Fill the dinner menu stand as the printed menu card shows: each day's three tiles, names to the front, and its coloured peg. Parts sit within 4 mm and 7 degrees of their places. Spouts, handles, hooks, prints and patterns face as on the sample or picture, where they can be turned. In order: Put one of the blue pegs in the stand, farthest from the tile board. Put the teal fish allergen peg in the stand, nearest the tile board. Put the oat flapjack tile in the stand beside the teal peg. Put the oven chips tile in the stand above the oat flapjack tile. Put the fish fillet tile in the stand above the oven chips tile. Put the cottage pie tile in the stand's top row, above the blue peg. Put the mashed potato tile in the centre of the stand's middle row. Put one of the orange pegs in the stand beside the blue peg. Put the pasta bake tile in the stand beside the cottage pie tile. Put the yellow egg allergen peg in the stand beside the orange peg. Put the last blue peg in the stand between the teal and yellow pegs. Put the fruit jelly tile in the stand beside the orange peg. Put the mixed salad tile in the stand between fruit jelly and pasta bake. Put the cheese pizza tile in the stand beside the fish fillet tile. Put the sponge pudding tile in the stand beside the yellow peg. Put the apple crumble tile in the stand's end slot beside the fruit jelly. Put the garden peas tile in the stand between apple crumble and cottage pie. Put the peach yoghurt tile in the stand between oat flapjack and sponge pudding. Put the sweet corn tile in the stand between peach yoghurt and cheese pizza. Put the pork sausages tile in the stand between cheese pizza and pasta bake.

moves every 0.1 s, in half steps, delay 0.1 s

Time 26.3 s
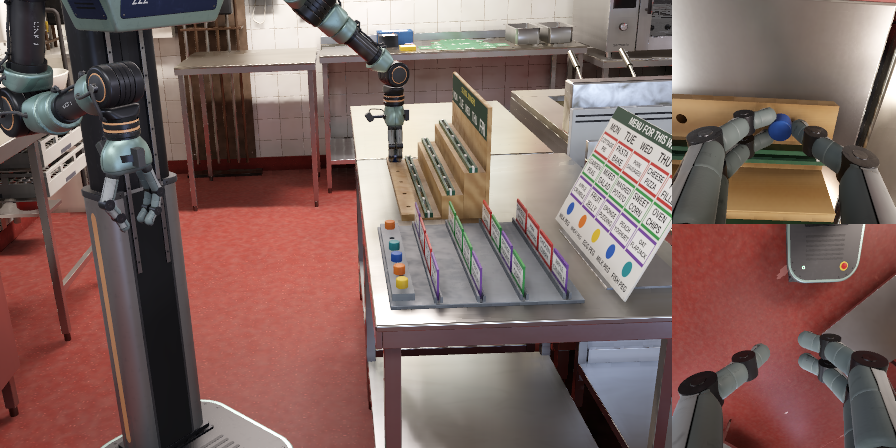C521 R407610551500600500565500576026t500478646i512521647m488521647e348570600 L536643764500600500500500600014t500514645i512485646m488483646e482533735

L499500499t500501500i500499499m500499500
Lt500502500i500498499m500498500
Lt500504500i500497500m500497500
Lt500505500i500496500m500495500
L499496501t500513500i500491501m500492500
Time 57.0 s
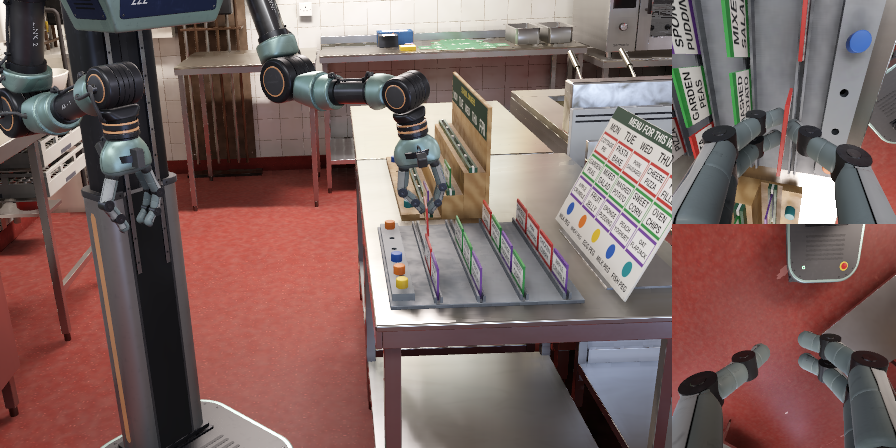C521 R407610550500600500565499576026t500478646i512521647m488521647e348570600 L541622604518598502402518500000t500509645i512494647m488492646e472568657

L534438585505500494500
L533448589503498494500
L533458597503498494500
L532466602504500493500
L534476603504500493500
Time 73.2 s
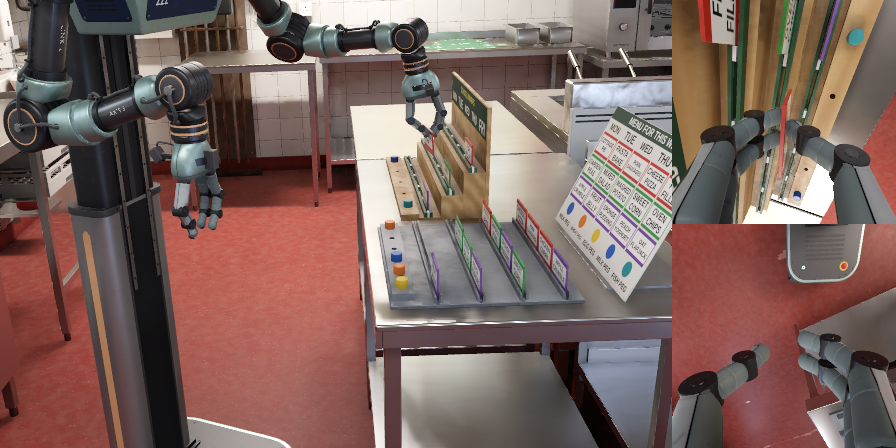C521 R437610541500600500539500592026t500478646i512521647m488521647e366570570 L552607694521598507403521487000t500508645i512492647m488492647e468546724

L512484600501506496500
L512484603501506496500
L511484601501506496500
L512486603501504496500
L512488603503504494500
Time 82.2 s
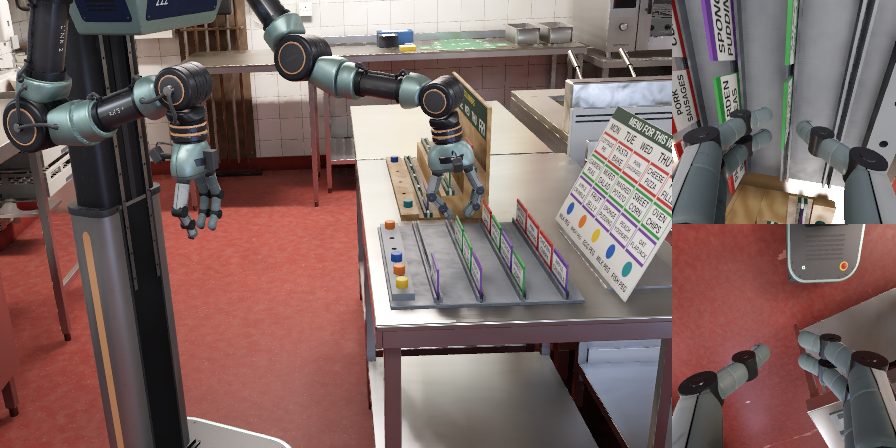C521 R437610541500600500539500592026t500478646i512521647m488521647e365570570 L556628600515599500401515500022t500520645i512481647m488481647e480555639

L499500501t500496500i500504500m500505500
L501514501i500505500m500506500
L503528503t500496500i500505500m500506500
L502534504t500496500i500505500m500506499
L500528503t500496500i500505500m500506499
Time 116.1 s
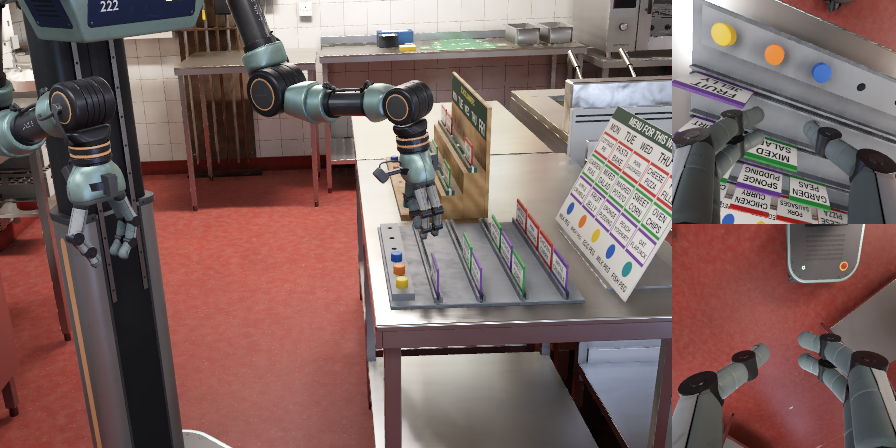C521 R405610514501600501562499578026t500478646i512521647m488521647e345569563 L535626573512599498472505596036t500527645i512474647m488474646e467569626

hold
hold
hold
hold
hold
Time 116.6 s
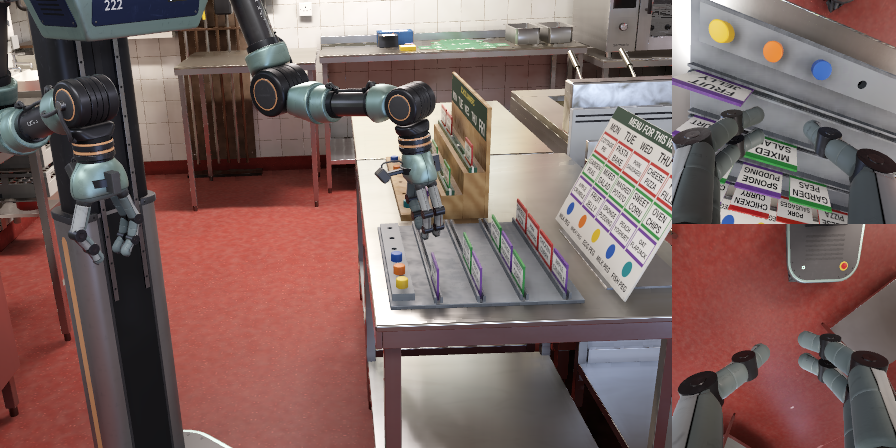C521 R406610515500600500563500578026t500478646i512521647m488521647e345570563 L536627574511599498472505596036t500527645i512474647m488474646e467569625

hold
hold
hold
L495500493501504501500
L489504476500508503500
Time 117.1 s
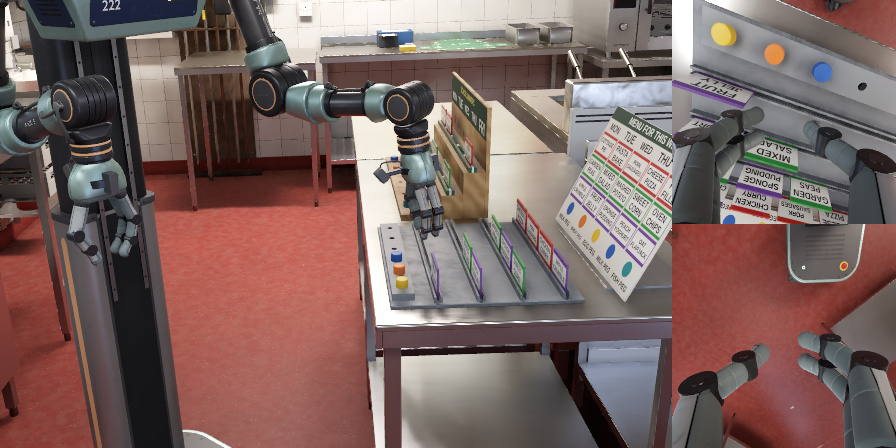C521 R406610515500600500563500578026t500478646i512521647m488521647e345570563 L536627574511599498473505596036t500527645i512474647m488474646e467569625

L481508456502514504500
L474514439503518506500
L468520428503522508500
L468522428503524511500
L469524445503522508500
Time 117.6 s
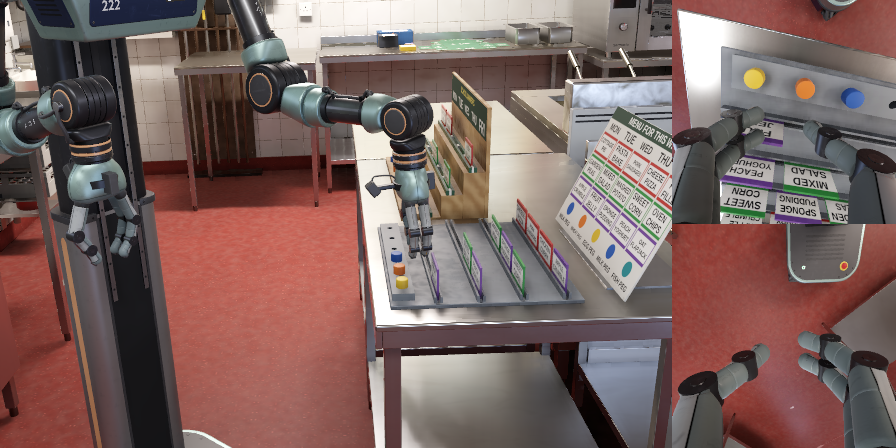C521 R406610515500600500563500578026t500478646i512521647m488521647e345570563 L529631557504600499489501599036t500527645i512474647m488474646e468564611

L468526461500518506500
L476520481499512504500
L484510494500506503500
hold
L496502502
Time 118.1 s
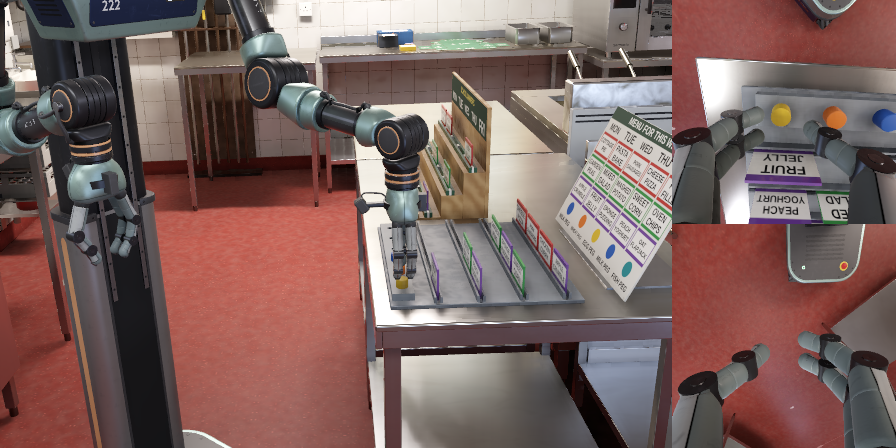C521 R406610515500600500563500578026t500478646i512521647m488521647e345570563 L524636551500600500499500600036t500527645i512474647m488474646e468562606

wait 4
L500498503
hold
L500498503
hold
hold
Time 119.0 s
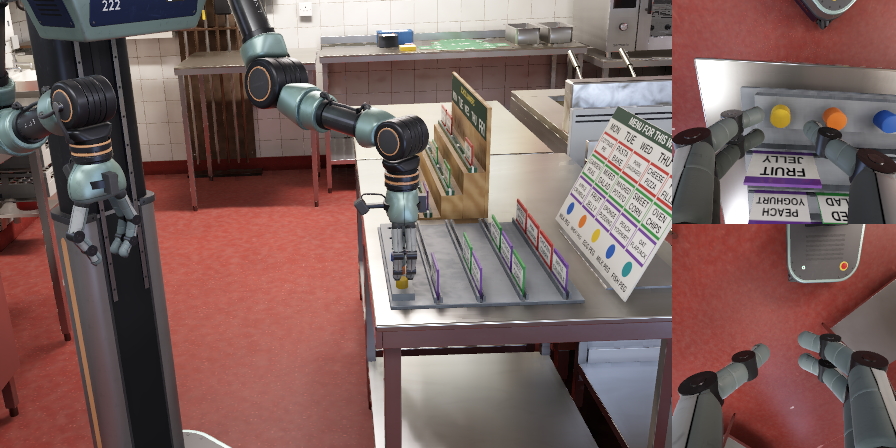C521 R406610515500600500563500578026t500478646i512521647m488521647e345570563 L524637552500600500499500600036t500527645i512474647m488474646e468562606

hold
L497504500500502500500t500495500i500505500m500505500
L496512499
L496518499i500505500
L497518500t500496500i500505500m500505500
L499514501t500496500i500505500m500505500
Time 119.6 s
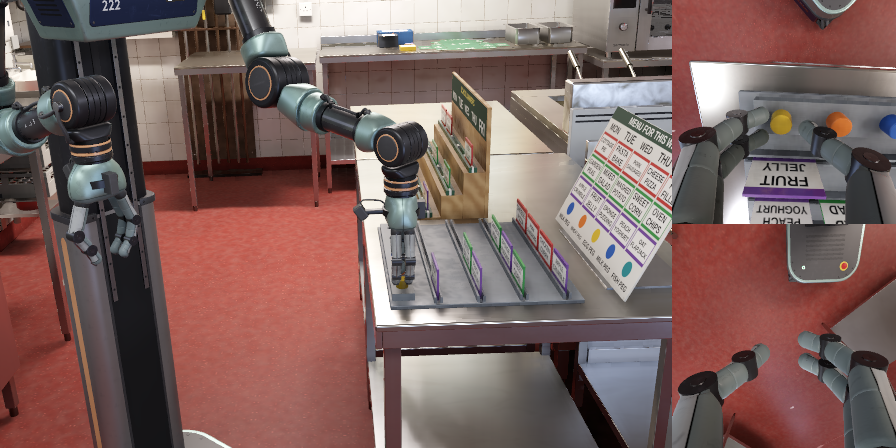C521 R406610515500600500563500578026t500478646i512521647m488521647e345570563 L523640551500600500500500600026t500522645i512479647m488479646e469561605

L501510501t500496500i500505500m500505500
Lt500496500i500505500m500505500
L499500501t500496500i500505500m500505500
Lt500496500i500505500m500505500
L499496501t500499500i500501500m500501500
L499484501t500496498i500503498m500503498
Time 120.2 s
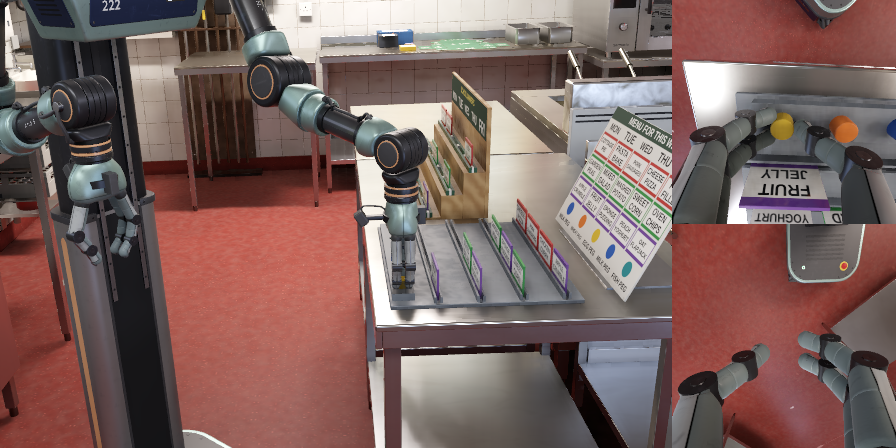C521 R406610515500600500563500578026t500478646i512521647m488521647e345570563 L524642551500600500500500600015t500517646i512485647m488485647e469561605

L499472504t500492496i500506497m500506497
L499460510t500490496i500508497m500507497
L500454521
L502456548
L505462578
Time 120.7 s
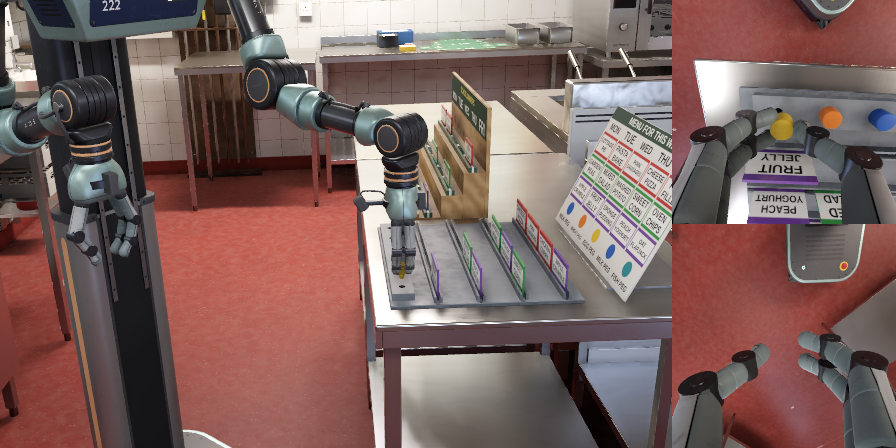C521 R406610515500600500563500578026t500478646i512521647m488521647e345570563 L524633554500600500500500600013t500516645i512486646m488486646e466565610

L508474599
L508484610
L508492610
L508496610
L508500610
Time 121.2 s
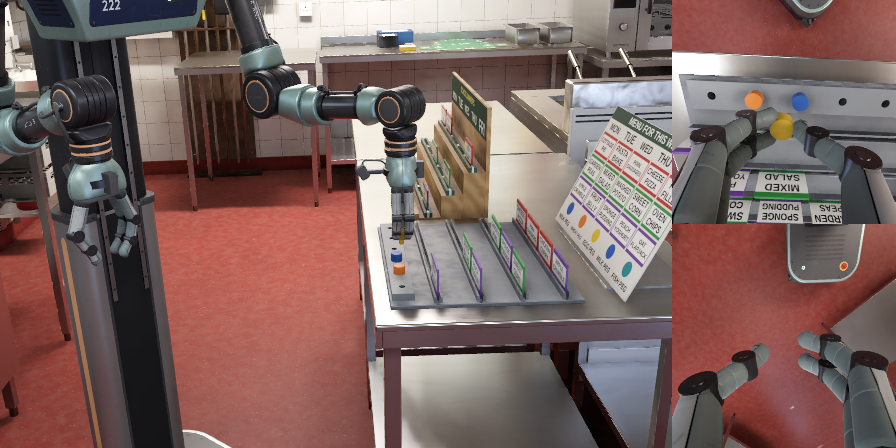C521 R406610515500600500563500578026t500478646i512521647m488521647e345570563 L526628581500600500500500600013t500516645i512486646m488486646e464571634

L507502612
L507502612
L507504612
L509504613
L507504612
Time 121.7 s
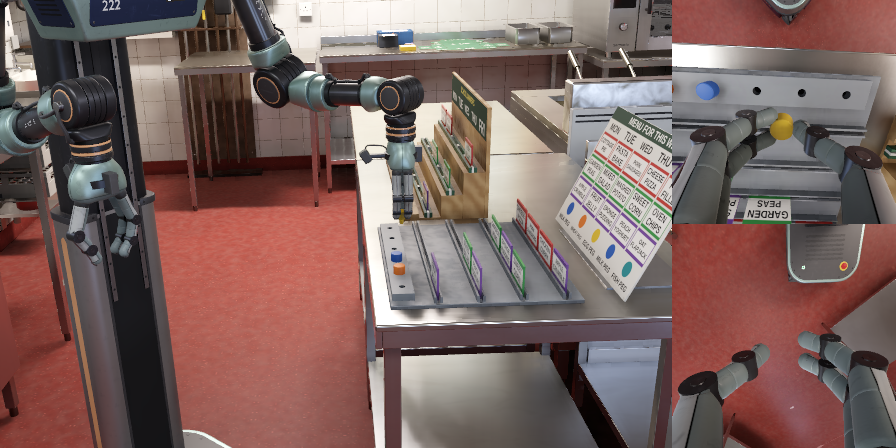C521 R406610515500600500563500578026t500478646i512521647m488521647e345570563 L528629608500600500500500600013t500516645i512486646m488486646e466568658

L507504609
L506502610
L506500613
L504498609
L506496610
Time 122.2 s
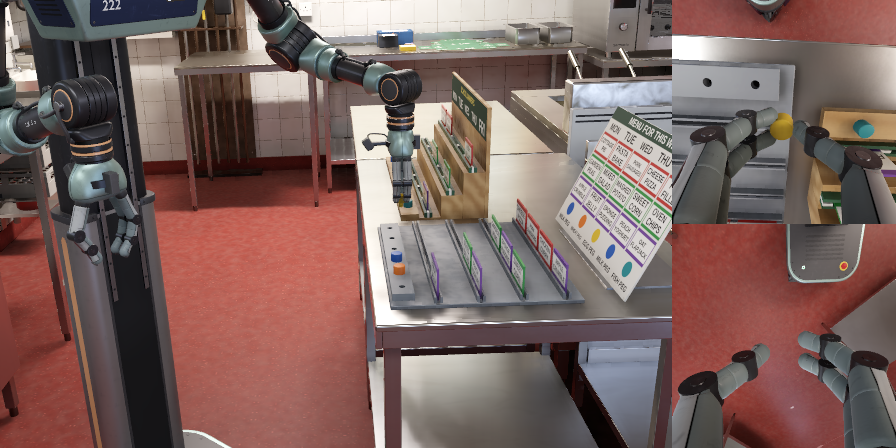C521 R406610515500600500563500578026t500478646i512521647m488521647e345570563 L530630641500600500500500600013t500516645i512486646m488486646e473546693

L507496609
L505498607
L506500610
L506502610
L507504609
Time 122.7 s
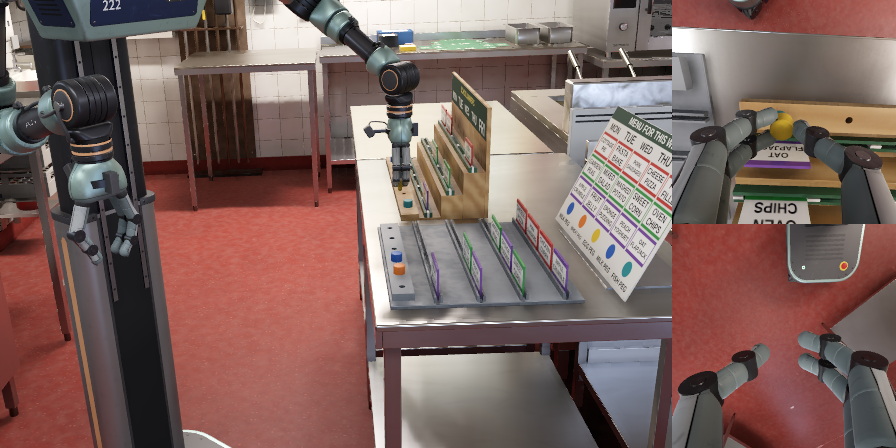C521 R406610515500600500563500578026t500478646i512521647m488521647e345570563 L532630671500600500500500600013t500516645i512486646m488486646e482520705

L508508607
L510512609
L508516607
L508518604
L506518586
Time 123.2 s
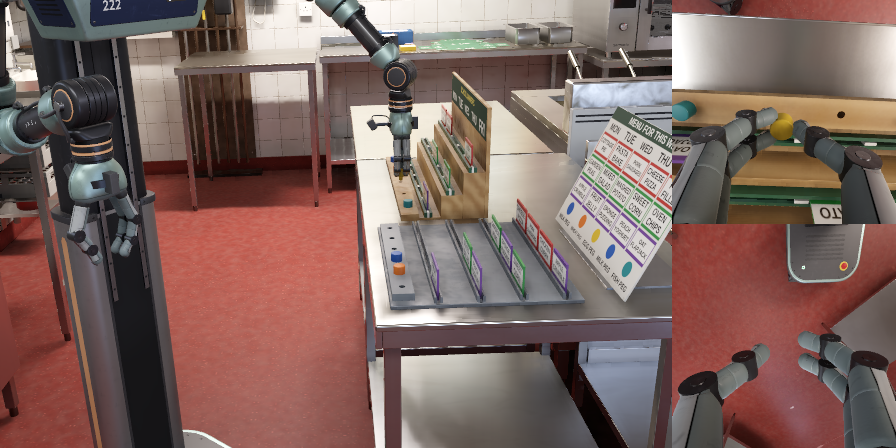C521 R406610515500600500563500578026t500478646i512521647m488521647e345570563 L535634697500600500500500600013t500516645i512486646m488486646e482516706

L505518569
L502516545501500499500
L501510525
L499504510
L499500501
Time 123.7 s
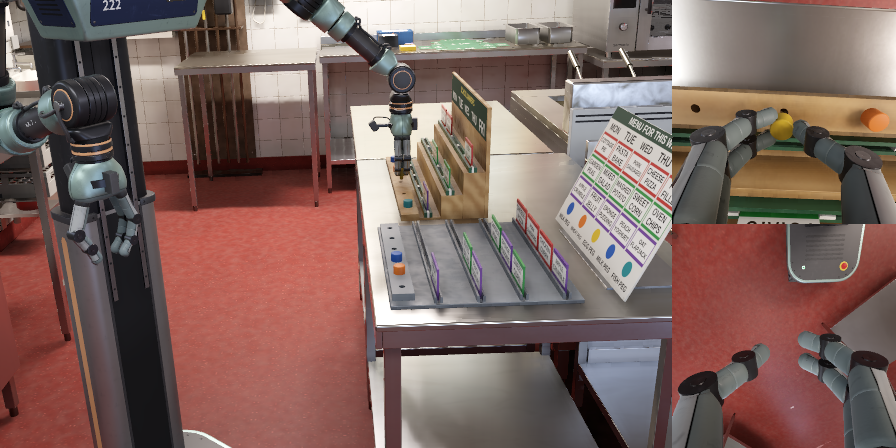C521 R406610515500600500563500578026t500478646i512521647m488521647e345570562 L537638714500600499500501600013t500516645i512486646m488486646e478527704

hold
hold
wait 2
L497496497
L497496494
hold
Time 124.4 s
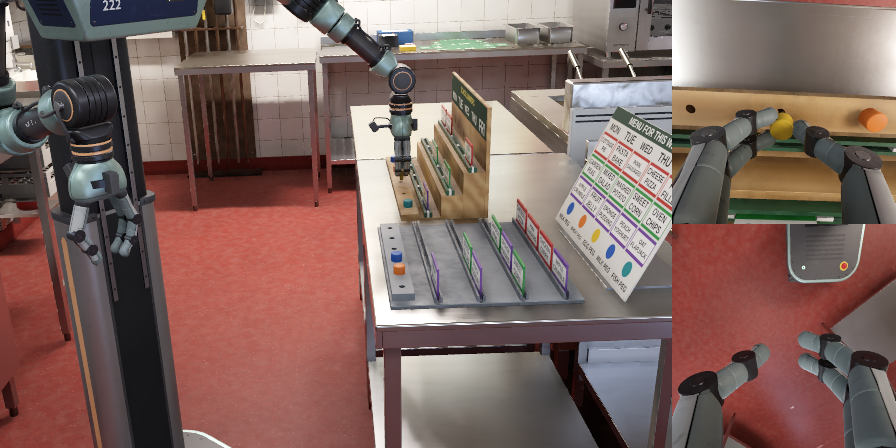C521 R406610515500600500563500578026t500478646i512521647m488521647e345570563 L537639714500600500500500600013t500516645i512486646m488486646e478527704

L499498499
hold
hold
L496500499
L494502500500498500500
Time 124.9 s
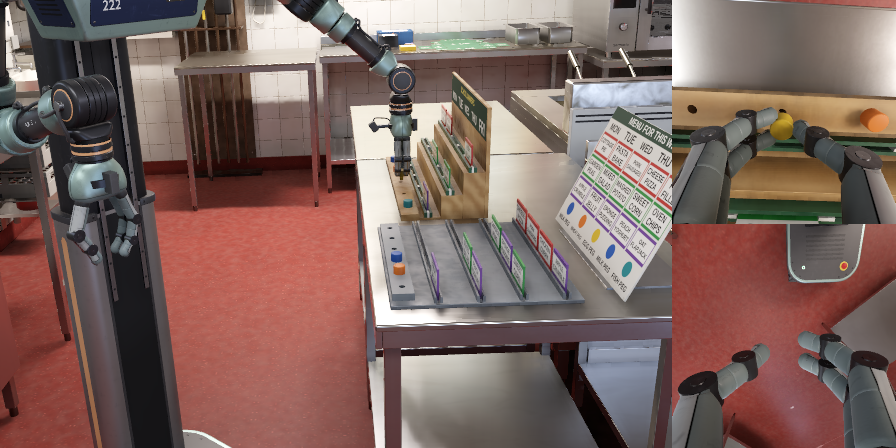C521 R406610515500600500563500578026t500478646i512521647m488521647e345570563 L537639714500600500500500600013t500516645i512486646m488486646e478527704

L496506499
L496508499
L497510500
L500510500
L499510499
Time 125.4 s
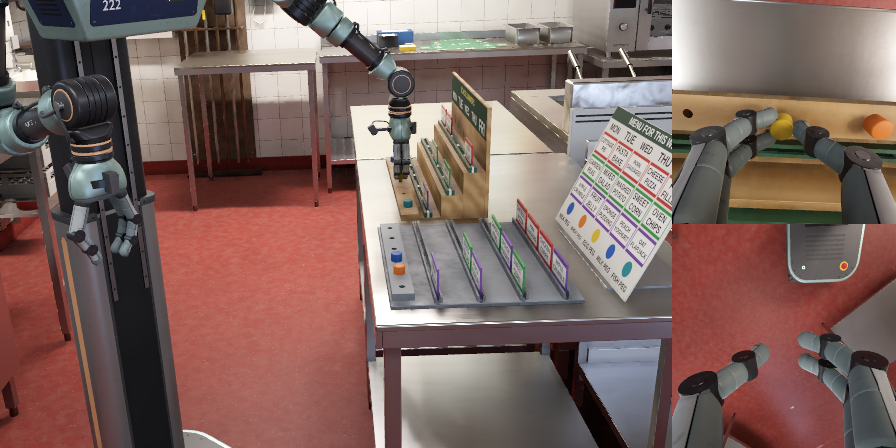C521 R406610515500600500563500578026t500478646i512521647m488521647e345570563 L536641714500600500499500600013t500516645i512486646m488486646e477530703

L499506499
L499502499
hold
hold
hold
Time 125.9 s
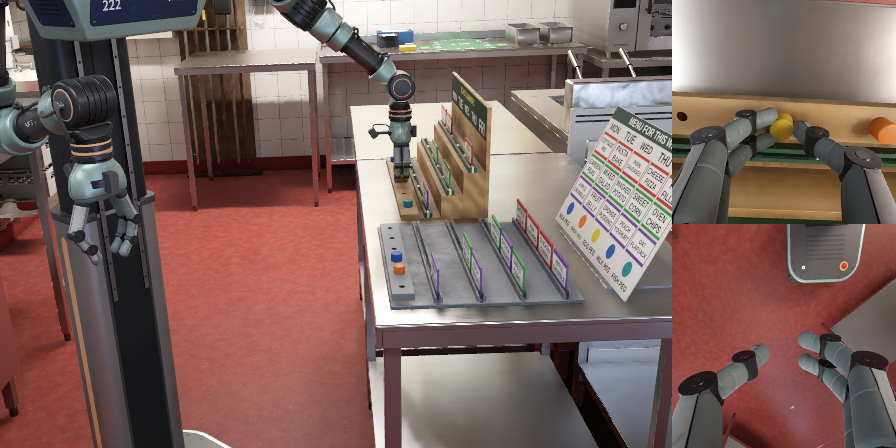C521 R406610515500600500563500578026t500478646i512521647m488521647e345570563 L536643714500600500499500600013t500516645i512486646m488486646e477532701

Lt500496499i500504499m500504499
L499500499t500499500i500501500m500501500
Lt500501500i500498500m500498500
Lt500503500i500497500m500497500
Lt500504500i500496500m500496500
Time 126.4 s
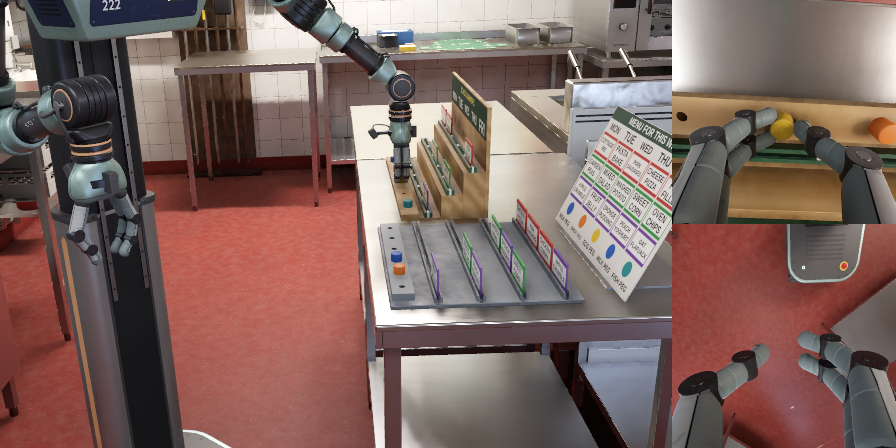C521 R406610515500600500563500578026t500478646i512521647m488521647e345570563 L536643714500600500499500600017t500518645i512484647m488484646e477533701

L499496501t500508500i500490500m500491500
L499486501t500508500m500491500
L499474499i500493500
L498470493
L498472482
